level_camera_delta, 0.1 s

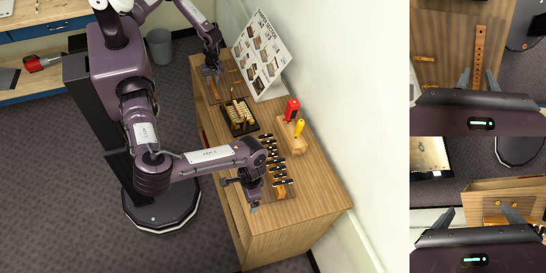R 107 1017 416, 0 100 0, -26 0 96, 110. L -10 1177 1125, 0 100 0, -96 0 -28, 36. Base. Camera 1229, -4 83 55, 100 4 0

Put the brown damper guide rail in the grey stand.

R500500499 L500504499500500500500 B500500500
